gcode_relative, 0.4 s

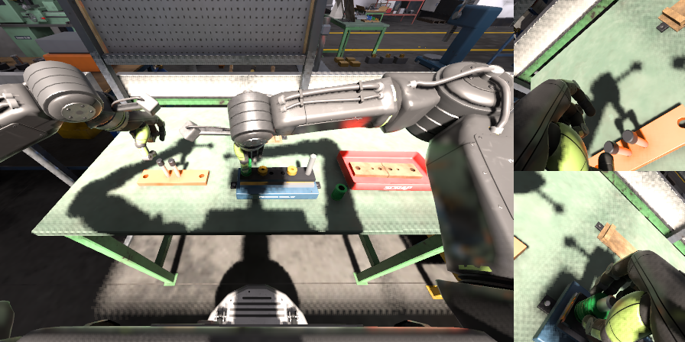R 432 35 102, -1 0 -100, 100 9 -1, 23, tips 16 28 124, 21 65 125, 4 66 125, -12 61 122, -27 64 109. L 459 269 131, 0 0 -100, -100 -2 0, 31, tips 16 -16 107, 16 -79 108, 6 -43 74, -10 -41 66, -22 -39 60. Base. Head 0 48. Camera 101 2 438, 67 0 -74, 0 -100 0

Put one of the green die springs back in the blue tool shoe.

T1 G91 G1 X-0.1 Y0.1 Z-4.5 A0.0 B0.0 C0.0 S8.0
